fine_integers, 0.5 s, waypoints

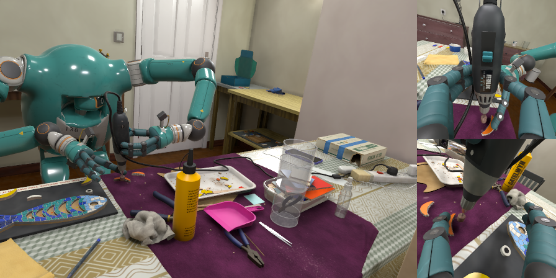R 563 -28 55, 76 57 -31, 65 -67 36, 126, tips 0 -75 146, 12 74 147, -12 74 146. L 563 7 143, -6 -99 -9, -99 4 16, 39, tips 0 28 145, 12 -29 146, -12 -28 146. Base. Camera 1338 -272 450, -76 57 -32, 57 82 11
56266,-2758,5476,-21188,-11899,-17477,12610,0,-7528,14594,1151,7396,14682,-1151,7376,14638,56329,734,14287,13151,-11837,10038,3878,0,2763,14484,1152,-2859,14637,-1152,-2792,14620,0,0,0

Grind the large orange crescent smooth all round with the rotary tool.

56201,-2752,5572,-21181,-11904,-17482,12610,0,-7515,14563,1152,7391,14687,-1151,7355,14714,56423,252,14038,13014,-11945,9810,2464,0,-345,13103,1152,-249,13735,-1151,-121,13651,-6,-4,0
